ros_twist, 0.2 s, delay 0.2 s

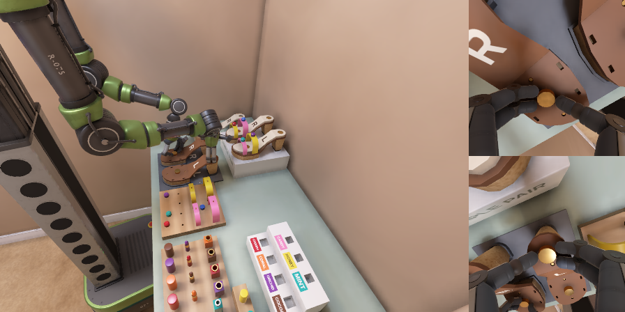R 480 -103 894, 0 -1 -100, -47 -88 1, 23, tips 0 -20 127, 12 20 130, -12 19 129. L 350 56 839, 0 0 -100, -83 -56 -1, 23, tips 0 20 127, 12 -19 130, -12 -20 129. Base. Camera 188 -795 1539, 39 66 -64, 88 -47 5

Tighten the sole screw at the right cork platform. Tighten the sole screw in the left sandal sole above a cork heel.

right_twist: {linear: {x: -0.001, y: 0.002, z: 0.001}, angular: {x: -0.02, y: 0.02, z: 1.99}}
right_gripper: {position: 0.027}
right_thumb: {thumb_x: 0.000, thumb_y: -0.007, thumb_z: 0.000}
right_index: {index_x: 0.000, index_y: 0.005, index_z: 0.005}
right_middle: {middle_x: 0.000, middle_y: 0.000, middle_z: 0.000}
left_twist: {linear: {x: 0.003, y: 0.001, z: -0.002}, angular: {x: 0.01, y: 0.03, z: 1.98}}
left_gripper: {position: 0.027}
left_thumb: {thumb_x: 0.000, thumb_y: 0.005, thumb_z: 0.000}
left_index: {index_x: 0.000, index_y: 0.000, index_z: 0.000}
left_middle: {middle_x: 0.000, middle_y: 0.000, middle_z: 0.000}
cmd_vel: {linear: {x: 0.000, y: 0.000}, angular: {z: 0.00}}
